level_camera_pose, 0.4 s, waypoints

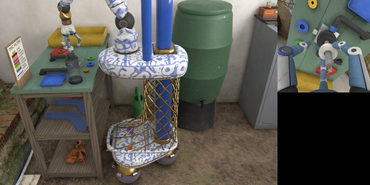R -462 587 1541, 0 100 0, -100 0 3, 63, tips 0 -47 147, 31 17 148, -32 18 147. Base. Camera 1528, -2 53 85, 100 3 0
R385647635500600500400500503063t500500500i500500500m500500500 B500500500

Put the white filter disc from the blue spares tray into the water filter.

R385654635470596500404470502049i491499498m510499498
